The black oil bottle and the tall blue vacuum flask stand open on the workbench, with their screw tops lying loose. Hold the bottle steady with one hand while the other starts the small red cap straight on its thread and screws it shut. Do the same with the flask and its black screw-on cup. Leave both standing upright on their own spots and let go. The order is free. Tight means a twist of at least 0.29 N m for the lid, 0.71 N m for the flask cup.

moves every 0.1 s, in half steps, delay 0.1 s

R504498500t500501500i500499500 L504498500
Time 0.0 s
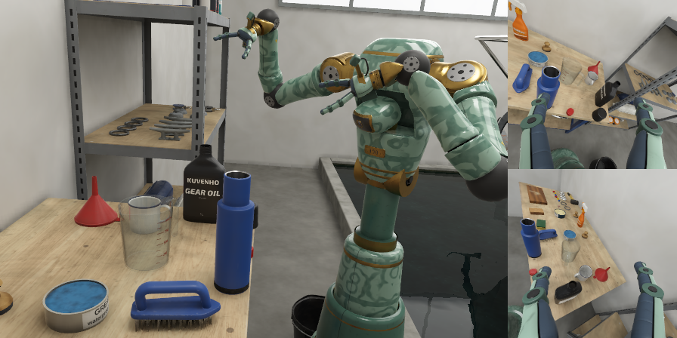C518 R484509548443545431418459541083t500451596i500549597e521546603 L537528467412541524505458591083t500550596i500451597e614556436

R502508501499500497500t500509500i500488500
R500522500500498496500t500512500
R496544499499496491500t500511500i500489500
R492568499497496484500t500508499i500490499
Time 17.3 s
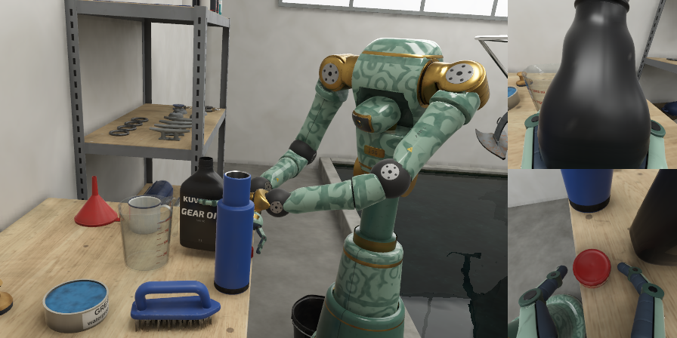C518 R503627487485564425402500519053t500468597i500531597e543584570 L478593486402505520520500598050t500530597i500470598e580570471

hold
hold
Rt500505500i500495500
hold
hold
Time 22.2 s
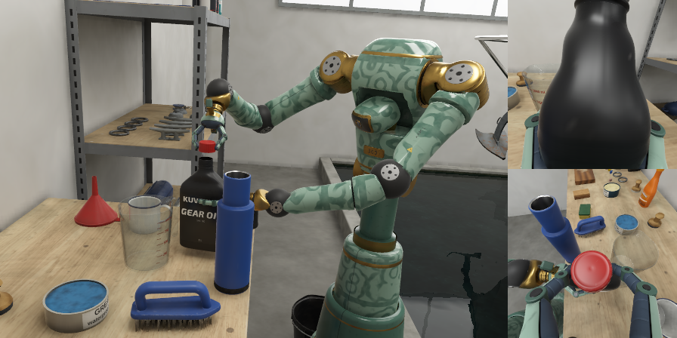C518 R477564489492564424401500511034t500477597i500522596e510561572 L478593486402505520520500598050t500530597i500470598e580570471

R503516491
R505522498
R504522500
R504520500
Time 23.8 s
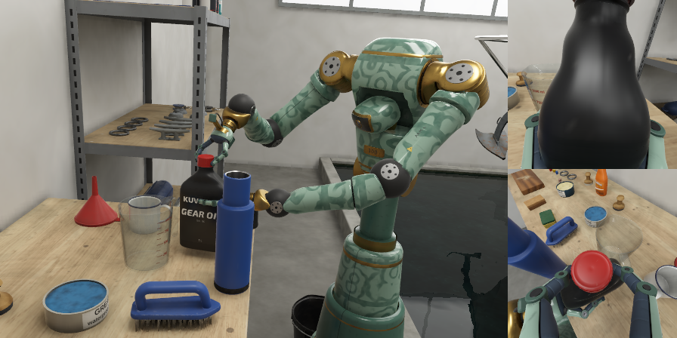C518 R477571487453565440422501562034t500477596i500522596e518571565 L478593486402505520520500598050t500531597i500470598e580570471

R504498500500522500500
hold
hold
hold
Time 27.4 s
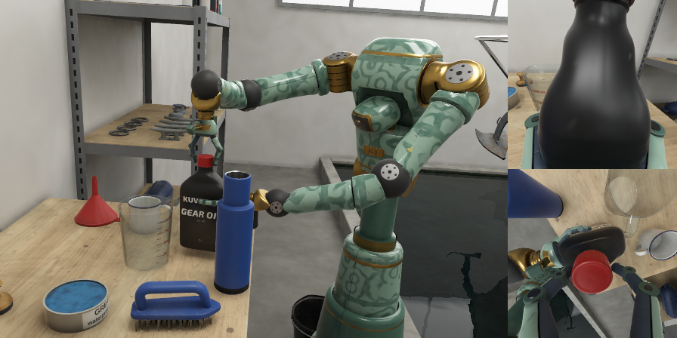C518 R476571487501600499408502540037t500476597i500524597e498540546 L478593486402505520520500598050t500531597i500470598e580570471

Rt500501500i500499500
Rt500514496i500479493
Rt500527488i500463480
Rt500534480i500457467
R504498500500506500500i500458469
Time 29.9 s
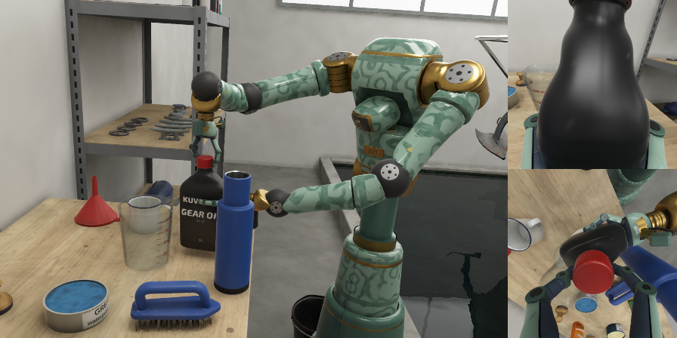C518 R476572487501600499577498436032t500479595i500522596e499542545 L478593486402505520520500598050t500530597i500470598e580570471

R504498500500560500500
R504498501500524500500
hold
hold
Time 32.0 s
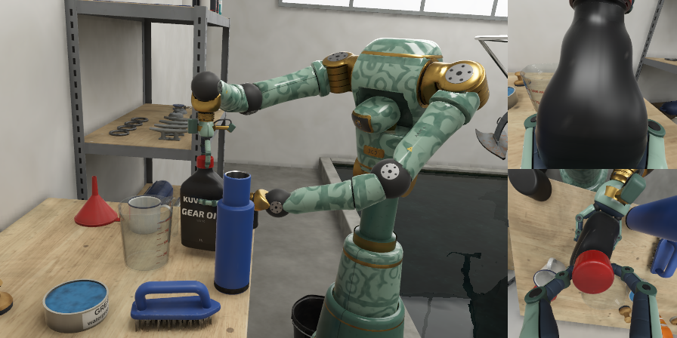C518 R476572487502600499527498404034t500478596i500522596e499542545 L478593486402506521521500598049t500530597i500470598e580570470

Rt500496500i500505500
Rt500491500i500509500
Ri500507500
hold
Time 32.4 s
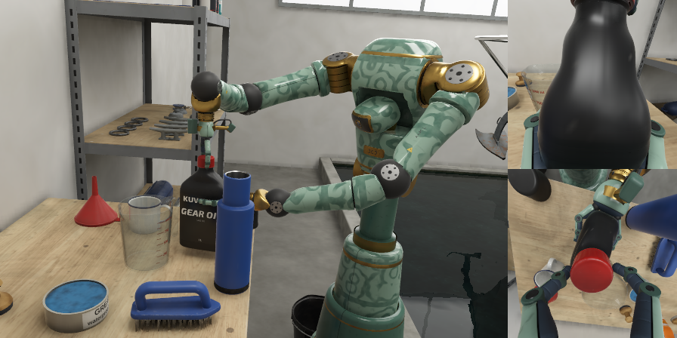C518 R476572487502600499526498403048t500471596i500529597e499542545 L478593486402505520520500598050t500530597i500470598e580570471

Rt500499500
hold
R504498501499494502500
R504498501499460502500
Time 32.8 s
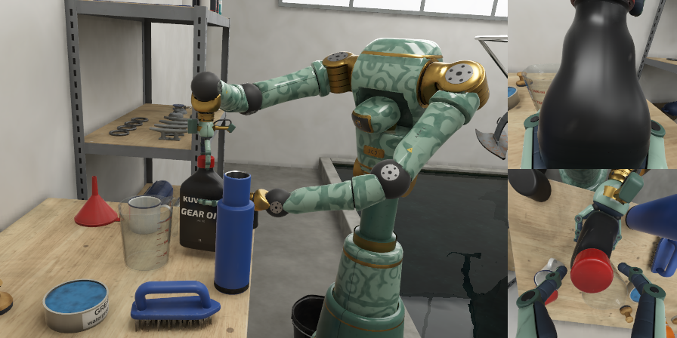C518 R476572487501600498527498404053t500468596i500532596e499542545 L478593486402505520520500598050t500530597i500470598e580570471

R504498501499422502500
R504498500499404502500
R504498500499400502500
R504498501499400502500
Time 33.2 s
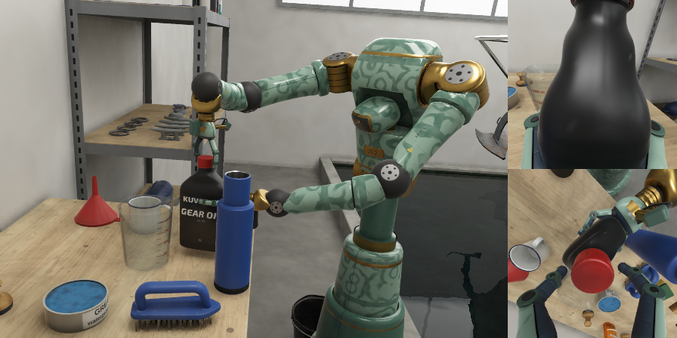C518 R476572487501600499579498439053t500468596i500532596e498540546 L478593486402505520520500598050t500530597i500470598e580570471

R504496501499400502500
R504496500499398502500
R504498500499398502500
R504498501499400502500
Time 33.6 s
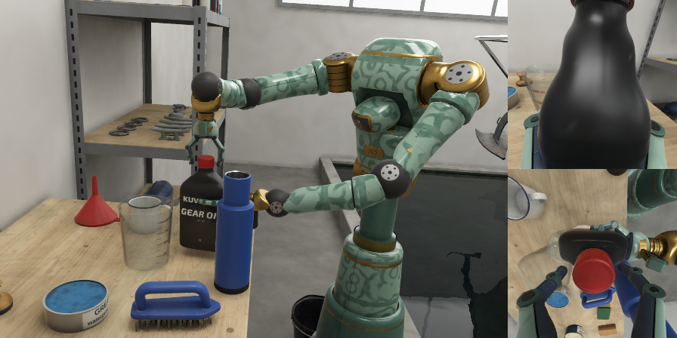C518 R476572487501600499600499508053t500468596i500532596e498538546 L478593486402505520520500598050t500530597i500470598e580570471

R504496501497400501500
R506498500497400501500
R504498500499400502500
R504498501499398502500
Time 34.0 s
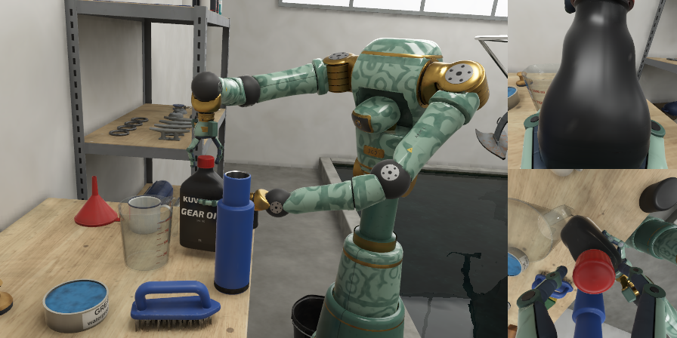C518 R476572487501600499568500573053t500468596i500532596e497537547 L478593486402505520520500598050t500530597i500470598e580570471

R504498501499398502500
R504498501499400502500
R504498500499400502500
R504498500497400501500
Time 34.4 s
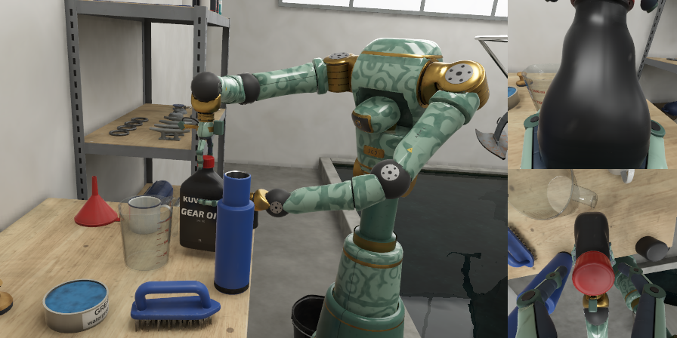C518 R476572487501600499501501600053t500468596i500532596e497535547 L478593486402505520520500598050t500530597i500470598e580570471

R504496501497398501500
R504496501499398502500
R506498500499406504500
R506498500488434510500
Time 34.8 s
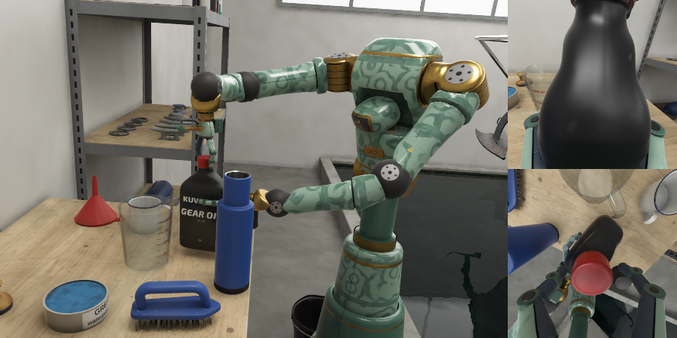C518 R476572487501600499435502576053t500468596i500532596e496534548 L478593486402505520520500598050t500530597i500470598e580570471

R505496504474466518500
R504496506469482520500 L506494502
R505498504469484520500
R506498502470484519500
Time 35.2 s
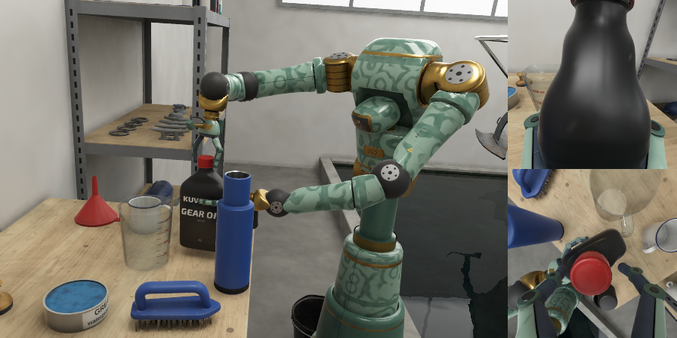C518 R476572487489597478420505560053t500468596i500532596e496535558 L478593487402505520520500598050t500530597i500470598e580570471

R506498502470486519500
R506498502469486520500
R505498504469484520500
R505498504470484519500
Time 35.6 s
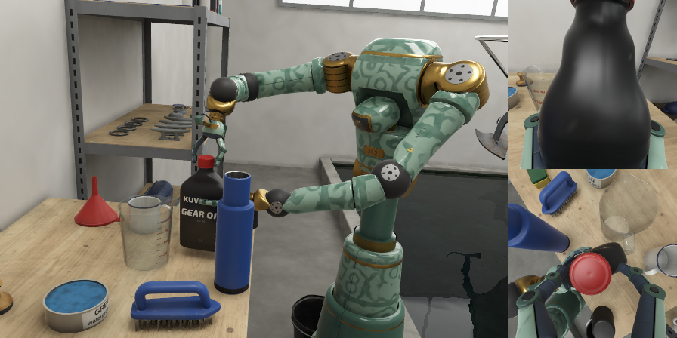C518 R477572487480587455413505549053t500468596i500532596e498537569 L478593486402505520520500598050t500530597i500470598e580570471

R506498502470486519500
R506498502469486520500
R503498503467484520500
R503500503468484518500
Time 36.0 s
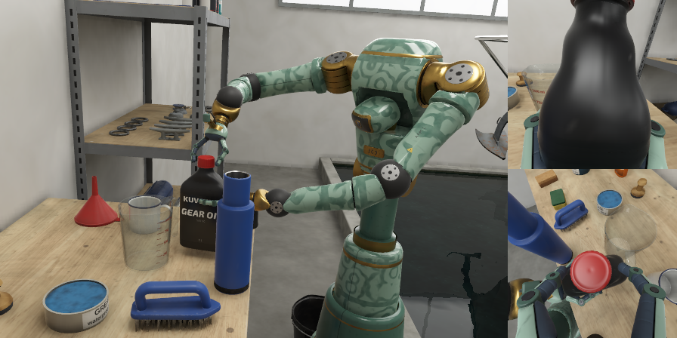C518 R477572487475571434408503538053t500468596i500532596e501538578 L478593486402505520520500598050t500530597i500470598e580570471

R506500502472486517500
R506498500482492513500
hold
hold
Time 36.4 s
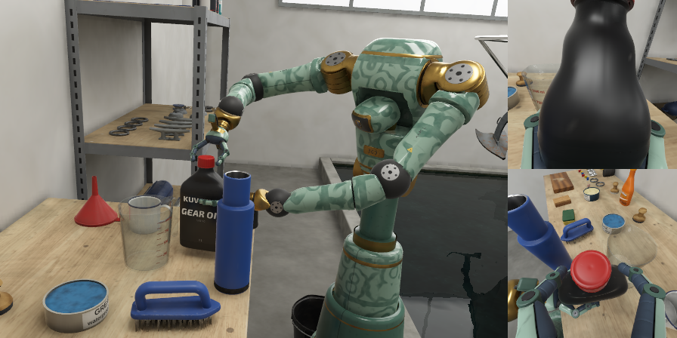C518 R477571488474559423405500532053t500468596i500532596e502538582 L478593486402505520520500598050t500530597i500470598e580570471

hold
Re503516497
Re510532497
Re513542494
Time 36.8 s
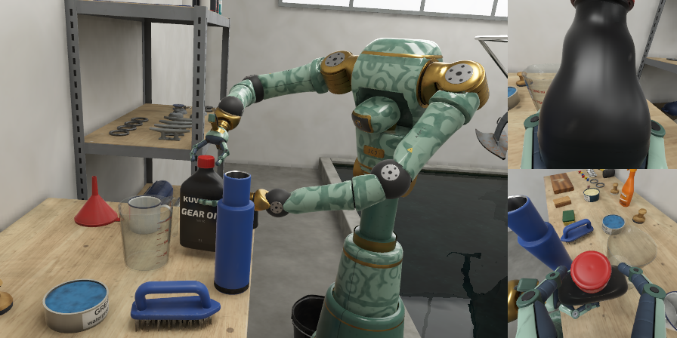C518 R477571487474559423405500532053t500468596i500532596e503541582 L478593486402505520520500598050t500530597i500470598e580570471

Re515546493
Re518550492
Re520552486
Re523556483
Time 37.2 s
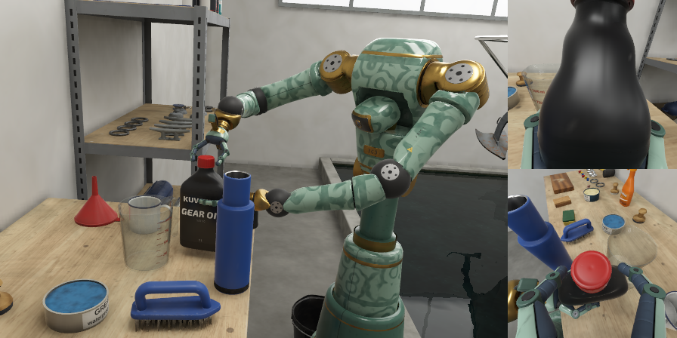C518 R477571487474559423405500532053t500468596i500532596e507551580 L478593486402505520520500598050t500530597i500470598e580570471

R502498501e528560476
Re531562469
Re534560466
Re525542473
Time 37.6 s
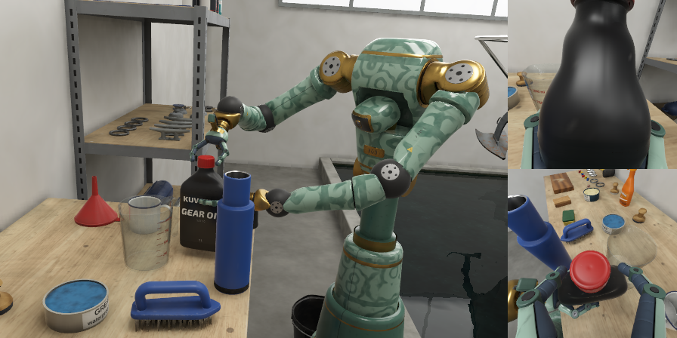C518 R476571487474559423405500532053t500468596i500532596e514564575 L478593486402505520520500598050t500530597i500470598e580570471

hold
hold
R504498501500500500500
R504498501498500499500
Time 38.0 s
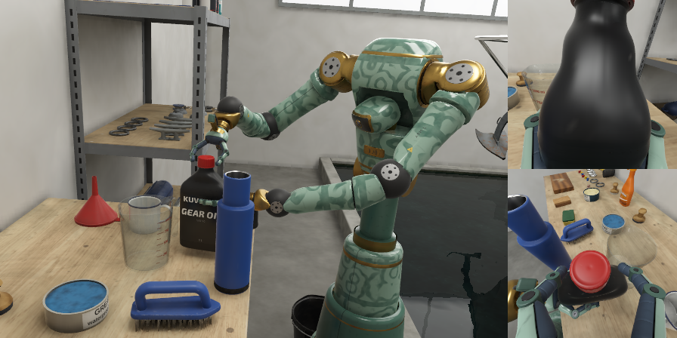C518 R477571488474559423405500532053t500468596i500532596e515566574 L478593486402505520520500598050t500530597i500470598e580570471

R504498500
R504500500496500499500
Rt500505500i500494500
hold
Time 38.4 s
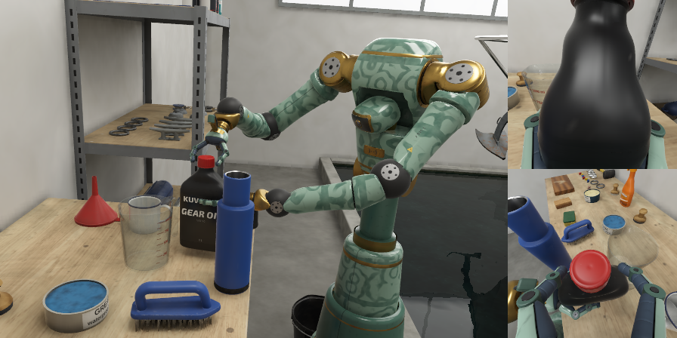C518 R477572487475557422405501532051t500469596i500531596e516566574 L478593486402505520520500598050t500530597i500470598e580570471

hold
Rt500504500i500495500
Rt500505500i500495500
Ri500495500
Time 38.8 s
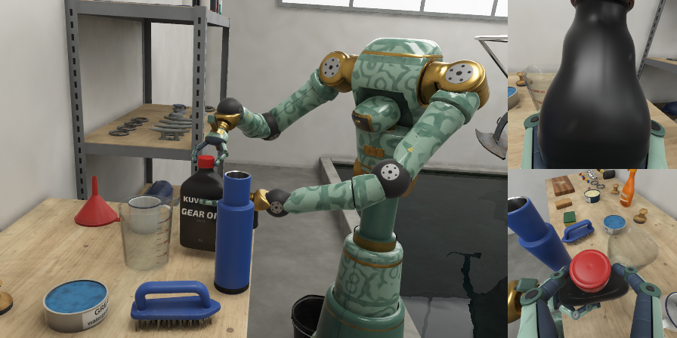C518 R477572487475557422405501532039t500475596i500524596e516566574 L478593486402505520520500598050t500530597i500470598e580570471

Rt500505500i500495500
Rt500506500i500492499
Rt500520494i500472489
Rt500531485i500460474
Rt500534481i500457468
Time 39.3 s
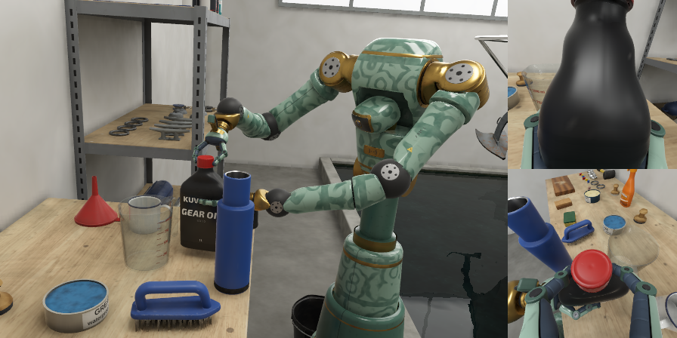C518 R477572487475557422405501532033t500478596i500521596e516566574 L478593486402505520520500598050t500530597i500470598e580570471

Rt500534480i500457467
Rt500533481
hold
hold
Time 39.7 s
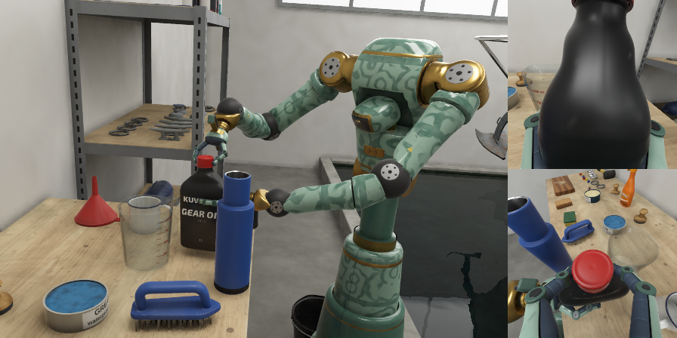C518 R477572487475557422405502532032t500479595i500522596e516566574 L478593486402505520520500598050t500530597i500470598e580570471

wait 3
R504496501
hold
hold
Lt500473494i500538484
Lt500490499i500515498
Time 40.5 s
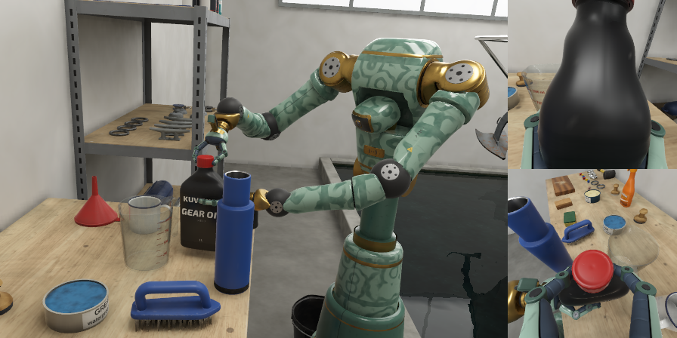C518 R477572487475557422405502532032t500479595i500522596e516566574 L478593486402505520520500598050t500531597i500470598e580570471

Lt500501500i500499500
Lt500503500i500497500
Lt500504500i500496500
Lt500512500i500487500
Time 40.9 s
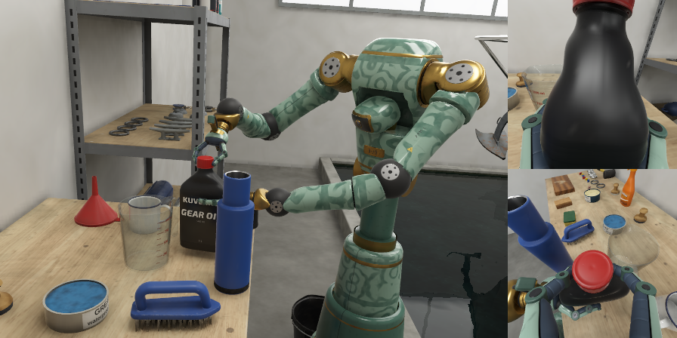C518 R477572488475558422405501532032t500479595i500522596e516566574 L478593486402505520520500598057t500535597i500467598e580570471

Lt500512499i500485499
Lt500507500i500490499
Lt500501500i500498499
Li500503499
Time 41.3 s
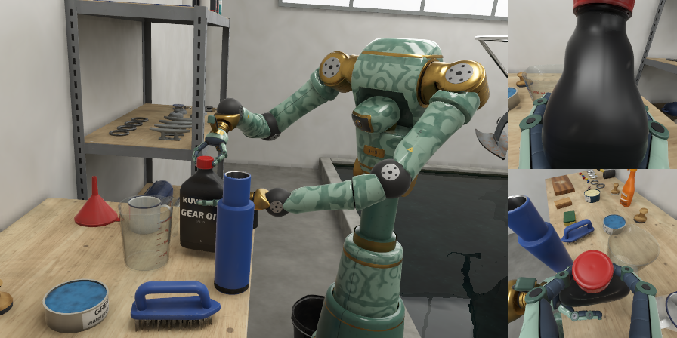C518 R477572487475558422405501532032t500479595i500522596e516566574 L478593486402505520520500598080t500545596i500454597e580570471

L506498500t500499500
L518496498i500501500
L534496495
L557494491
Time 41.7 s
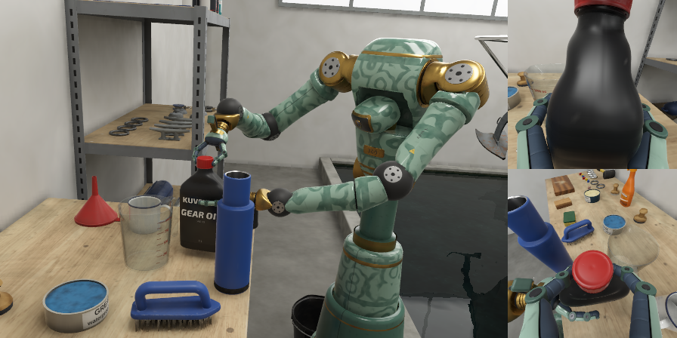C518 R477572487475558422405501532032t500479595i500522596e516566574 L481593486402505520520500598076t500544596i500457597e583572469

L578494486
R504494508 L591494480500498500500
R503494514 L595496474499494497500t500504500i500494500
R502494524 L598498466500490496500t500506500
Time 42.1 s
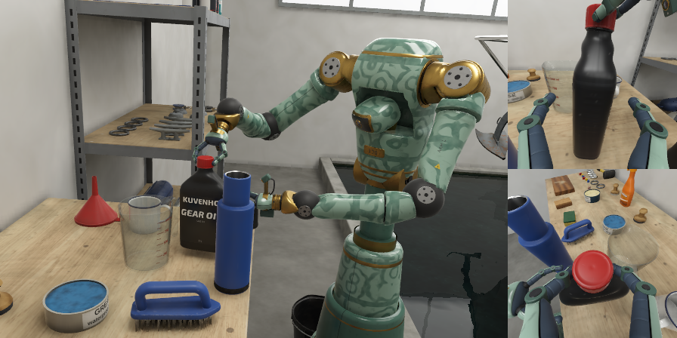C518 R477572488475558422405501532032t500479595i500522596e516566575 L495592482402506519519500598077t500544596i500456597e597578466

R500494534500498500500 L595502456500486494500
R498494544 L577504441498484493500e577514512
R498494551 L555506427499482491500e552506504
R495494560500498500500 L527506416499482491500e519496488
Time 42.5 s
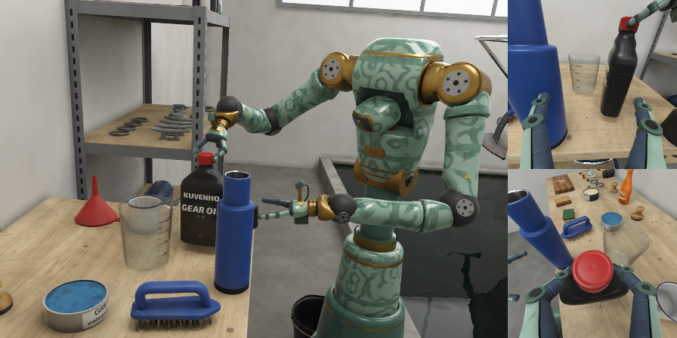C518 R476572497475558422405501531032t500479595i500522596e517563584 L514593469401512506506500600083t500550596i500450597e620584468

R493494570501498503500 L508506411499482491500e496488475
R494494579501498503500e523474558 L499504427500486494500e488488476
R495494581502498501500e529478554 L498500452501492496500
R495494581e532484546 L500498477501496498500
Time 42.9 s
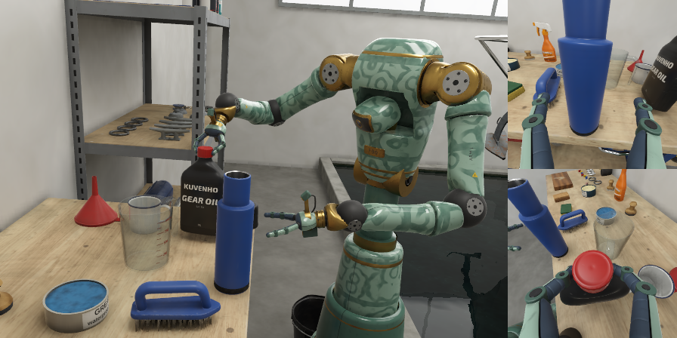C518 R474572513476558422404501529032t500479595i500522596e523558596 L514595454402517497497500600083t500550596i500450597e619582464

R496494580500498500500
R497498571
R496502563502498501500
R496504552502498501500
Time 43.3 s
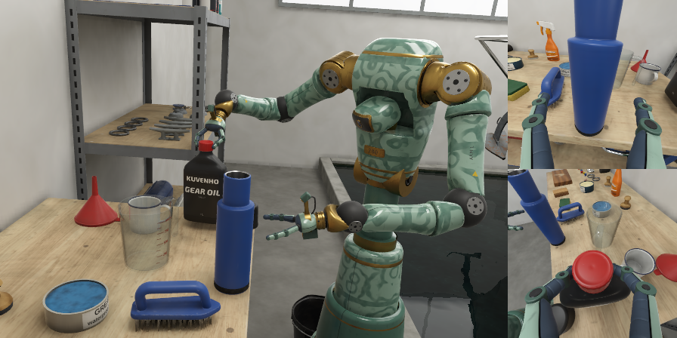C518 R472573528477559422404500528032t500479595i500522596e530557602 L514595453402518496496500600083t500550596i500450597e619581463

R497504542
R501506532
R502506524
R503508514
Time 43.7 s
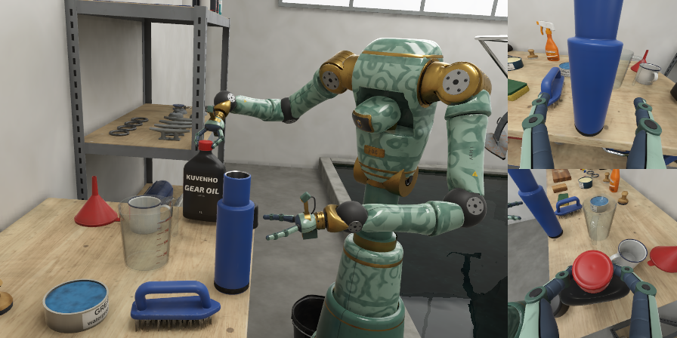C518 R471575536478559422404500528032t500479595i500522596e533558604 L514595453402518496496500600083t500550596i500450597e619581463

R504506506
R504502501
R504500501t500526488i500463478
Rt500510498i500485496
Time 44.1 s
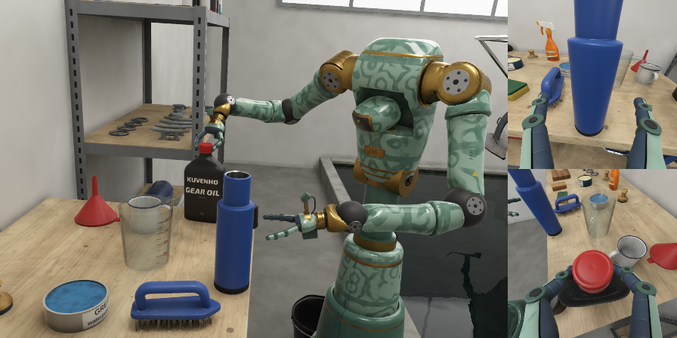C518 R471576536478559422404500528032t500479596i500522596e534559604 L514595453402518496496500600083t500550596i500450597e619581463

Rt500499500i500501500
R502498501t500497500i500503500
Rt500496500i500505500
Rt500492500i500510500
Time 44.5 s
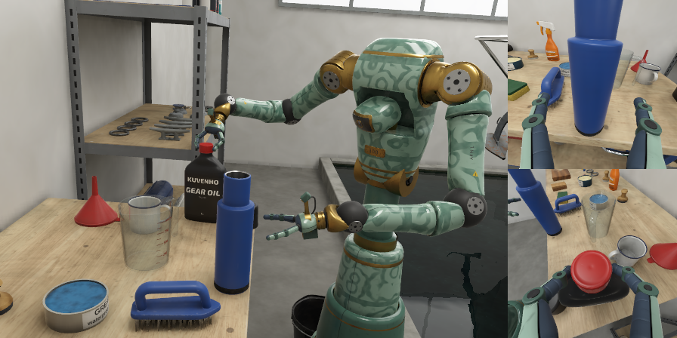C518 R471576536478559422404500528040t500474596i500524596e534559604 L514595453402518496496500600083t500550596i500450597e619581463

Rt500492500i500508500
Ri500505500
Rt500498500
Rt500501500
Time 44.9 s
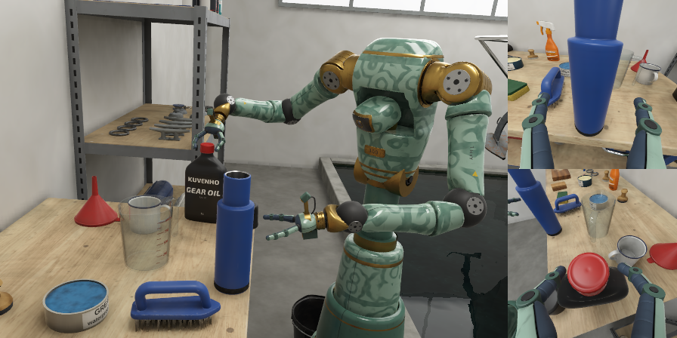C518 R471577536478559422404500528053t500468596i500532597e534559604 L514595453402518496496500600083t500550596i500450597e619581463

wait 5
L502500501
hold
hold
L503498499
hold
R504496501 L501500498
